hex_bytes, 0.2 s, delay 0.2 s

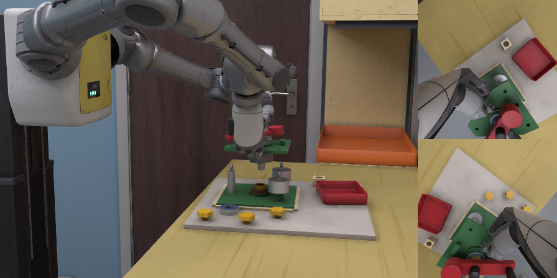R 118 266 1336, 19 53 83, -11 85 -51, 0, tips 17 42 132, 17 62 136, 7 49 67, -11 47 61. L 136 266 1433, -13 53 -84, -8 -85 -52, 5, tips 17 -41 133, 27 -62 136, 8 -63 136, -11 -46 60. Base. Camera 411, 0 18 98, 100 0 0

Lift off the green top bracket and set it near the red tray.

8D271C881800800800FFF8008008008008008008008008008008008008DE7F3707800800800FFF8008008008008008007F88127F5800800800800800800
